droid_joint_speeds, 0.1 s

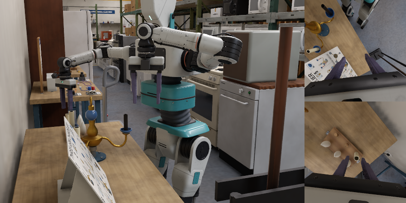R joints 92 92 -101 102 -92 81 -5, 354 -520 151, 0 1 -100, 26 -97 -1, 49. L joints 112 60 -91 117 -72 101 -77, 380 260 329, 0 0 -100, -71 71 0, 78. Torso joints 395. Base. Camera 1129 1210 597, -62 -76 -22, -77 63 0

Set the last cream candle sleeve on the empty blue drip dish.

[-0.13, -0.01, -0.10, -0.06, -0.03, -0.23, -0.04, 0.62, 0.00, 0.00, 0.00, 0.00, 0.00, 0.00, 0.01, 0.39, 0.000, 0.000, 0.000, 0.00]
